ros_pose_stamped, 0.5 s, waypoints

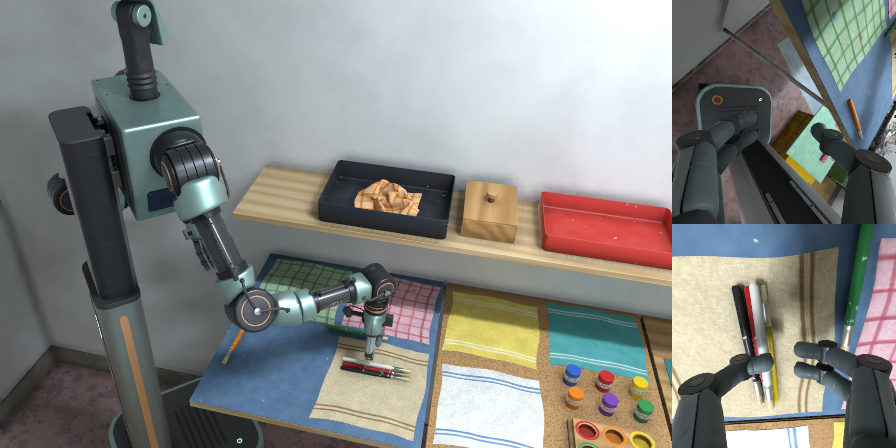R 434 -428 822, 1 2 -100, 69 72 2, 19, tips 0 -19 129, 12 18 131, -12 17 131. L 187 92 834, 14 -54 -83, 1 -84 55, 59, tips 0 39 146, 12 -38 146, -12 -38 146. Base. Camera -216 -1330 1975, 42 71 -56, 87 -49 2
right_pose: {position: {x: 0.4338, y: -0.4282, z: 0.8220}, orientation: {x: 0.372, y: 0.928, z: 0.009, w: 0.002}}
right_gripper: {position: 0.0190}
right_thumb: {thumb_x: 0.0000, thumb_y: -0.0188, thumb_z: 0.1293}
right_index: {index_x: 0.0115, index_y: 0.0175, index_z: 0.1305}
right_middle: {middle_x: -0.0115, middle_y: 0.0171, middle_z: 0.1305}
left_pose: {position: {x: 0.1867, y: 0.0919, z: 0.8339}, orientation: {x: 0.956, y: 0.026, z: 0.067, w: 0.284}}
left_gripper: {position: 0.0594}
left_thumb: {thumb_x: 0.0000, thumb_y: 0.0388, thumb_z: 0.1456}
left_index: {index_x: 0.0115, index_y: -0.0377, index_z: 0.1464}
left_middle: {middle_x: -0.0115, middle_y: -0.0377, middle_z: 0.1464}
base: {forward: 0.0000, left: 0.0000, turn_left: 0.000}

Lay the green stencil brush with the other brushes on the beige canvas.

right_pose: {position: {x: 0.4472, y: -0.3364, z: 0.8100}, orientation: {x: 0.385, y: 0.923, z: 0.025, w: 0.008}}
right_gripper: {position: 0.0188}
right_index: {index_x: 0.0115, index_y: 0.0171, index_z: 0.1304}
right_middle: {middle_x: -0.0115, middle_y: 0.0172, middle_z: 0.1304}
left_pose: {position: {x: 0.1869, y: 0.0924, z: 0.8339}, orientation: {x: 0.956, y: 0.026, z: 0.067, w: 0.284}}
left_gripper: {position: 0.0595}
left_thumb: {thumb_x: 0.0000, thumb_y: 0.0391, thumb_z: 0.1456}
left_index: {index_x: 0.0115, index_y: -0.0380, index_z: 0.1464}
left_middle: {middle_x: -0.0115, middle_y: -0.0380, middle_z: 0.1464}
base: {forward: -0.0001, left: -0.0002, turn_left: -0.001}
